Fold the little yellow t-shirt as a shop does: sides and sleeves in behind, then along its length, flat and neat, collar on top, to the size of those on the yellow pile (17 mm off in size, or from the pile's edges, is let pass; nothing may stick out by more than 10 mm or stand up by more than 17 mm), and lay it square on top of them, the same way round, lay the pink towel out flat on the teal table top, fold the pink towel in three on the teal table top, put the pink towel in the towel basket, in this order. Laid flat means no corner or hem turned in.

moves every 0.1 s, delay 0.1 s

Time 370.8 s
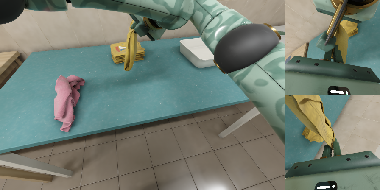C549 R492537393442557558431428502008e549525295 L492537361454545576569573498008e453499285 E500549

B519486517
B519487517
R500499499 B519487517
B519486517
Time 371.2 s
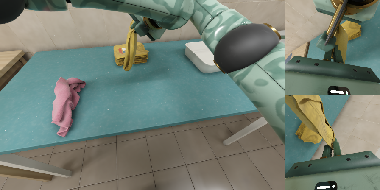C549 R492537393442557558431428502008e549525295 L492537361454545576569573498008e453499285 E500549

B518486516
B519486517
B519487517
B518487516
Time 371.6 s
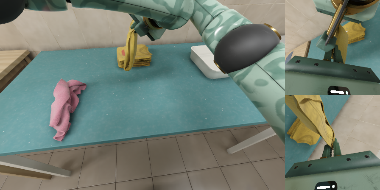C549 R492537393442557558431428502008e549525295 L492537361454545576569573498008e453499286 E500549

B518486516
B519486517
B519487516
B518488516
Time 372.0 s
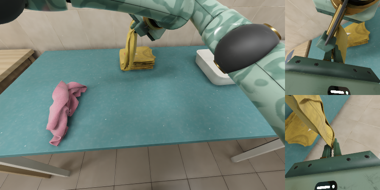C549 R492537393442557558431428502008e549525295 L492537361454545576569573498008e453499286 E500549

B517488516
B517487516
B517487515
B517488514
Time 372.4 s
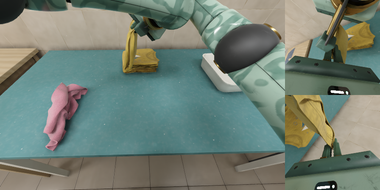C549 R492537393442557558431428502008e549525295 L492537361454545576569573498008e453499286 E500549

B516488514
B515489514
B515489514
B515489514
